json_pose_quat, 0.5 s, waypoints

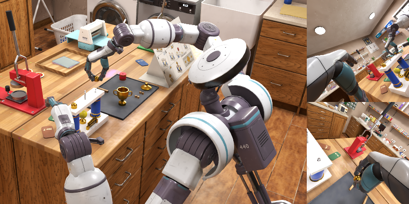R 788 -34 155, 1 0 -100, 85 53 1, 14, tips 22 41 153, 33 76 154, 8 75 154. L 565 430 223, 69 -31 -66, -60 28 -75, 119, tips 21 14 152, 30 -130 154, 6 -130 154. Base. Camera -403 1302 1081, 47 -73 -51, -81 -58 8
{"right": {"position": [0.788, -0.034, 0.155], "rotation": [0.006, 0.484, 0.875, 0.001], "gripper": 0.014, "thumb": [0.022, 0.041, 0.153], "index": [0.033, 0.076, 0.154], "middle": [0.008, 0.075, 0.154]}, "left": {"position": [0.565, 0.430, 0.223], "rotation": [0.226, -0.492, 0.766, -0.347], "gripper": 0.119, "thumb": [0.021, 0.014, 0.152], "index": [0.030, -0.130, 0.154], "middle": [0.006, -0.130, 0.154]}, "base": [0.000, 0.000, 0.000]}

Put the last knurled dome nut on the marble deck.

{"right": {"position": [0.721, 0.043, 0.199], "rotation": [0.003, 0.255, 0.967, 0.001], "gripper": 0.000, "thumb": [0.022, 0.058, 0.148], "index": [0.032, 0.067, 0.151], "middle": [0.008, 0.066, 0.151]}, "left": {"position": [0.565, 0.430, 0.222]}}
